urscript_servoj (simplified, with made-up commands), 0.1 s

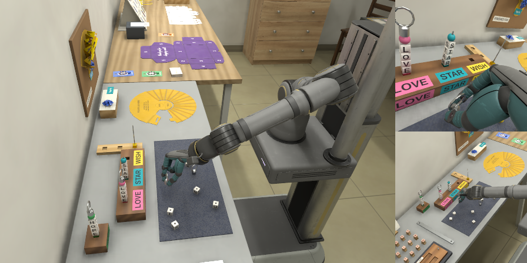R joints -90 51 -67 99 10 33 101, 518 245 63, 38 26 -89, 56 -83 0, 4, tips 13 27 105, 13 49 106, 5 37 57. Torso joints 458. Camera 546 812 665, -15 -78 -60, -99 15 5
servoj([-1.5749, 0.8916, -1.1696, 1.7364, 0.1684, 0.5799, 1.7701])
rq_move(244)
set_thumb([0.013, 0.027, 0.105])
set_index([0.013, 0.049, 0.106])
set_middle([0.005, 0.037, 0.057])
set_torso([0.458])

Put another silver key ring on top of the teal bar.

servoj([-1.4555, 0.7146, -1.0780, 1.8052, 0.1178, 0.3743, 1.5095])
rq_move(255)
set_thumb([0.013, 0.032, 0.103])
set_index([0.014, 0.044, 0.105])
set_middle([0.005, 0.037, 0.058])
